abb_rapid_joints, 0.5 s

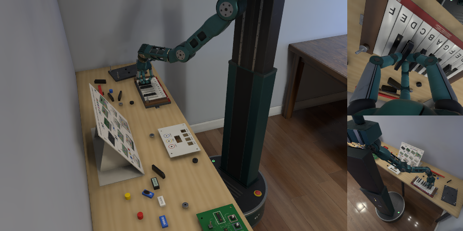R joints 72 37 50 -31 -56 -129, 205 -541 60, 0 -4 -100, 37 93 -3, 10, tips 0 -17 152, 10 6 150, -10 6 151. Torso joints 756. Base. Camera 1091 861 954, -50 -64 -58, -77 64 -3
MoveAbsJ [72.0,36.6,50.3,-30.5,-56.0,-129.5], vmax, fine, tool0;
g_MoveTo 10.3;
Set_thumb [0.0,-16.6,152.4];
Set_index [10.3,6.0,150.4];
Set_middle [-10.2,5.9,150.5];
Set_torso [756.0];
Set_base [0.0,0.0,0.0];

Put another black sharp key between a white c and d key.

MoveAbsJ [72.2,37.1,48.1,-31.0,-54.5,-128.6], vmax, fine, tool0;
g_MoveTo 0.0;
Set_thumb [0.0,-8.2,148.6];
Set_index [3.1,2.1,146.5];
Set_middle [-3.3,2.3,146.7];
